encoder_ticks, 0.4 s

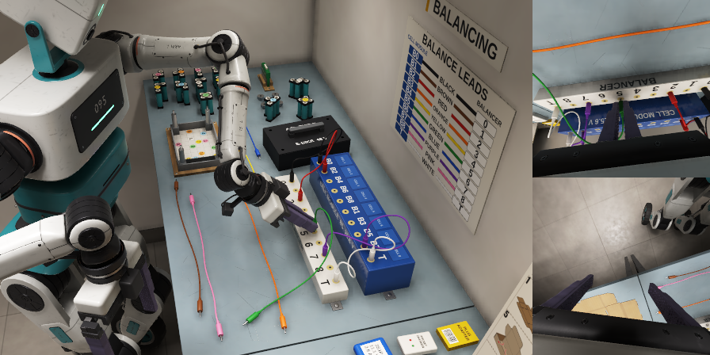R joints 119 83 -103 116 -83 98 -146, 379 -400 193, 9 0 -100, 0 100 0, 128. L joints 101 2 -125 86 60 -76 124, 598 78 65, 63 33 -70, -47 88 -1, 11. Torso joints 356. Base. Camera 730 -879 982, -19 75 -63, 97 25 0
3398,2992,875,3370,1103,3162,382,128,3195,2069,623,3031,2731,1184,3462,11,356,0,0,2048

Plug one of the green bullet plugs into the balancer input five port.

3397,2989,874,3367,1103,3161,381,128,3174,2065,616,3018,2718,1192,3467,0,356,0,0,2048
